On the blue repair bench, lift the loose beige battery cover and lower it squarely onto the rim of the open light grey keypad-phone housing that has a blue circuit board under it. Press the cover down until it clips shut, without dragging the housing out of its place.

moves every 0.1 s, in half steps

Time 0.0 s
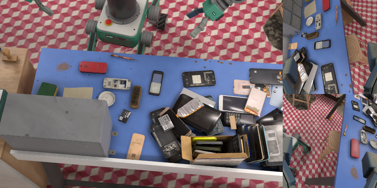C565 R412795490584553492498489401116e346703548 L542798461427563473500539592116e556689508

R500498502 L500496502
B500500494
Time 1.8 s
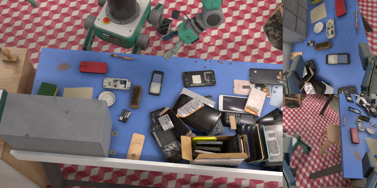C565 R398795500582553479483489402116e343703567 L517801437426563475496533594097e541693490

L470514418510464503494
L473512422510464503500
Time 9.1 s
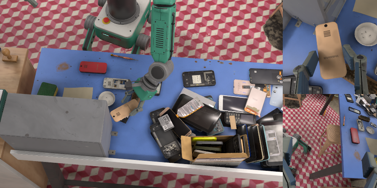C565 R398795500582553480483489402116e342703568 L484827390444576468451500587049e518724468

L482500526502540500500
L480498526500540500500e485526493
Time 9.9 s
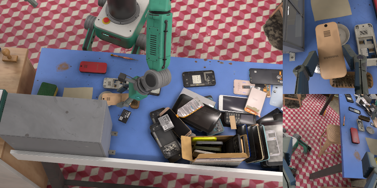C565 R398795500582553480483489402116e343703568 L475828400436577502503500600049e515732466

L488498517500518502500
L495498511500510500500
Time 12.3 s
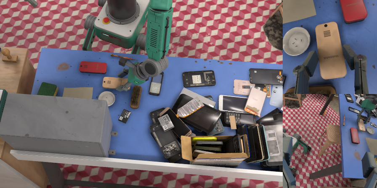C565 R398795500582553480483489402116e343703568 L474839422436576506509500600049e517727467

L502504502
hold
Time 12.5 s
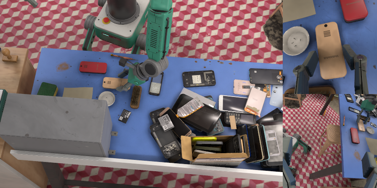C565 R398795500582553480483489402116e343703568 L475840422436576506509500600049e517728467

hold
L500498502
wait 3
L500498502500500500515
hold
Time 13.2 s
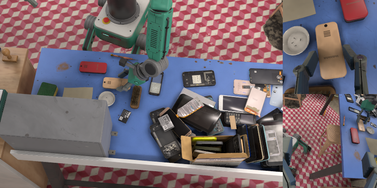C565 R398795500582553480483489402116e343703568 L475840422436576505509500600049e517728467

hold
hold
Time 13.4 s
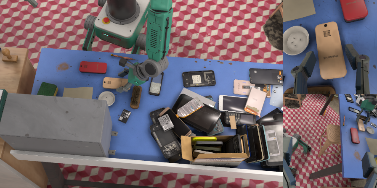C565 R398795500582553480483489402116e343703568 L475840422436577506509500600064e517728467

hold
hold
L500492502
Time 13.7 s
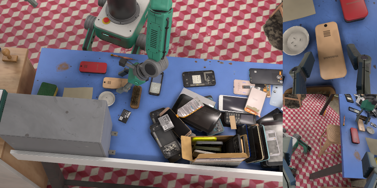C565 R398795500582553480483489402116e343703568 L475840422436577506509500600064e517728467

L500482502
L496476502
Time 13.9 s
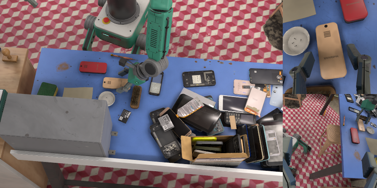C565 R398795500582553480483489402116e343703568 L475839422436576506509500600064e517727467

L488478503
L482486504
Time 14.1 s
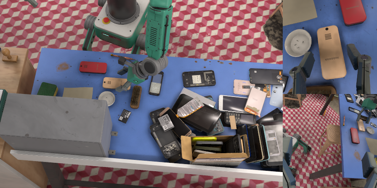C565 R398795500582553480483489402116e343703568 L474837423436576505509500600064e516725468

L480494504
L484498503
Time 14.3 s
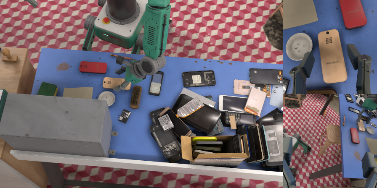C565 R398795500582553480483489402116e343703568 L471836423436577506509500600064e515725468

hold
hold
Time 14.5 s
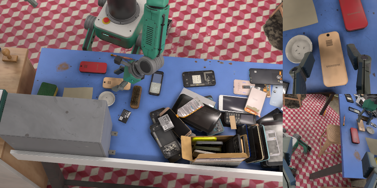C565 R398795500582553480483489402116e343703568 L470837423436577506509500600064e514725469

L500498502500500500460
L500498502500500500460
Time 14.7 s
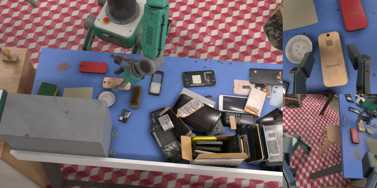C565 R398795500582553480483489402116e343703568 L470837423436577506509500600064e514725469

L500496502500500500460
L500496502500500500460
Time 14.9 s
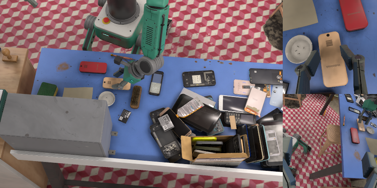C565 R398795500582553480483489402116e343703568 L470837423436577506509500600028e514725469

L502496502500500500460
hold
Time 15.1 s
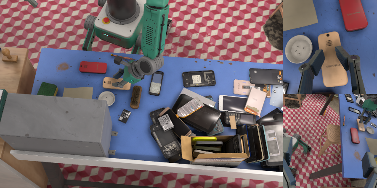C565 R398795500582553480483489402116e343703568 L470837423436577506509500600020e514725469

hold
hold
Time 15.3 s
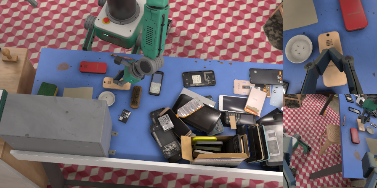C565 R398795500582553480483489402116e343703568 L470837423436577506509500600000e514725469

L500498502
L500504502
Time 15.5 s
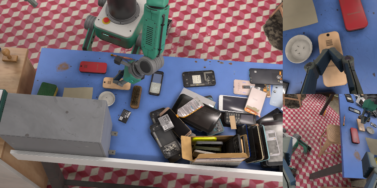C565 R398795500582553480483489402116e343703568 L470837423436577506509500600000e514725468

L500512502
L500514502
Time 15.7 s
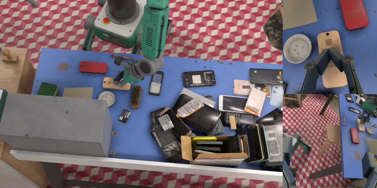C565 R398795500582553480483489402116e343703568 L470839423436577506509500600000e514727468

L500512502
L502508502
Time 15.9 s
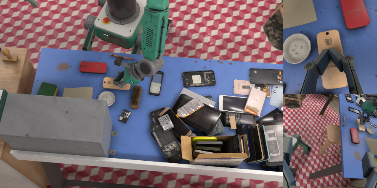C565 R398795500582553479483489402116e343703568 L470839423436576506509500600000e514728468

L502510502
L502512502
